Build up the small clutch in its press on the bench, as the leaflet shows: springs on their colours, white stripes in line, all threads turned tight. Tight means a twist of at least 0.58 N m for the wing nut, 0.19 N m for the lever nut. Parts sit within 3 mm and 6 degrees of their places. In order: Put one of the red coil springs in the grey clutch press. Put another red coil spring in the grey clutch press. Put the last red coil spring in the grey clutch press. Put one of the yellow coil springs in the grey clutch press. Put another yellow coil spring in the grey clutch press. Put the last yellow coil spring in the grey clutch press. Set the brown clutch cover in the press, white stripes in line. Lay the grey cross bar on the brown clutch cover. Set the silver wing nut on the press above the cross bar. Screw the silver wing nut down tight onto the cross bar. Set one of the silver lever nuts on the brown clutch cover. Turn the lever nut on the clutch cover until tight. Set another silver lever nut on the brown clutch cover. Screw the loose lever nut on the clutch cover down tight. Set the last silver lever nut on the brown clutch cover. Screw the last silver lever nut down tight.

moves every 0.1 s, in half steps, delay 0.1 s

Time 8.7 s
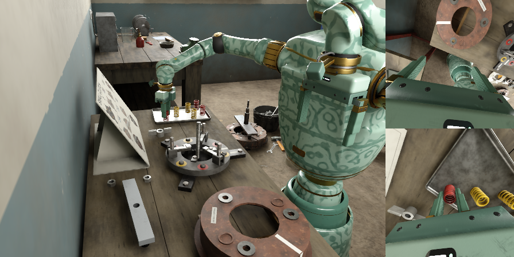C526 R469637562500600501540499591026e530556590 L568565383499600500455500590110e631529352

R501496501
R501478499
R500458492
R497442466500498500500
R493438438500496500500
R493448415500496500500
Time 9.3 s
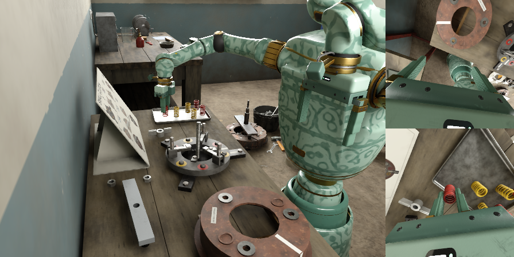C526 R468627557500600501540499592026e530554590 L568564383499600500455500590110e631529352

R494462402500496500500
R500472397500496500500
R506478397499496499500
R511480397497496500500
R515482395499494501500
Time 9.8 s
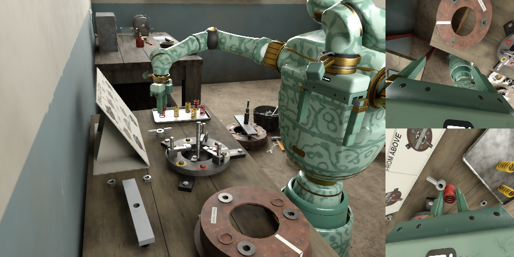C526 R467619530500600501536499593026e520549579 L568565383500600500456500590110e630529352

R521484395500494500500
R527484395500496500500
R531486399497496500500e474484441
R535488400497496500500
R541490403500496500500
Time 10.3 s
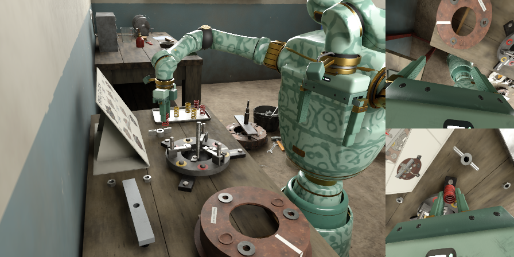C526 R474615502500600501532499595026e511545563 L568565383500600500456500590110e630529352

R547492403500496500500
R552494406499494499500
R558496409
R562498413499496501500
R567498414499494501500
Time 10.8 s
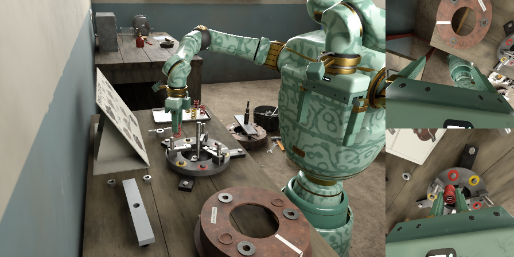C526 R487613476500600501528499596026e506544545 L568565383500600500455500590110e630529352

R570504420
R574510424499496499500
R573522431499496499500
R564532442499496499500
R542536465
